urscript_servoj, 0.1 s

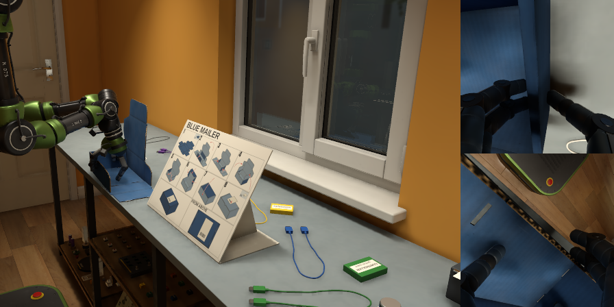R joints -26 -5 104 -15 -87 -110, 404 -37 37, -19 34 -92, -70 61 37, 77, tips 0 -48 146, 12 47 146, -12 47 146. L joints -19 4 95 -28 -97 -85, 491 104 40, 4 -23 -97, 21 95 -22, 17, tips 0 18 142, 12 -19 144, -12 -14 144. Torso joints 633. Base. Camera -60 -1471 533, 56 78 -28, 82 -57 2
servoj([-0.4456, -0.0818, 1.8220, -0.2574, -1.5155, -1.9249]) # right
rq_move(98) # right
set_thumb([0.000, -0.048, 0.146]) # right
set_index([0.012, 0.047, 0.146]) # right
set_middle([-0.012, 0.047, 0.146]) # right
servoj([-0.3313, 0.0743, 1.6599, -0.4883, -1.6986, -1.4896]) # left
rq_move(220) # left
set_thumb([0.000, 0.018, 0.142]) # left
set_index([0.012, -0.019, 0.144]) # left
set_middle([-0.012, -0.014, 0.144]) # left
set_torso([0.633])
set_base([0.000, 0.000, 0.0000])

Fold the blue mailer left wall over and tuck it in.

servoj([-0.4243, -0.0755, 1.7830, -0.2169, -1.5143, -1.9291]) # right
rq_move(72) # right
set_thumb([0.000, -0.062, 0.145]) # right
set_middle([-0.012, 0.045, 0.146]) # right
servoj([-0.4599, 0.1806, 1.4687, -0.7123, -1.8857, -1.3371]) # left
rq_move(250) # left
set_thumb([0.000, 0.007, 0.139]) # left
set_index([0.012, -0.020, 0.145]) # left
set_middle([-0.012, -0.002, 0.141]) # left
set_torso([0.632])
set_base([0.000, 0.000, 0.0001])
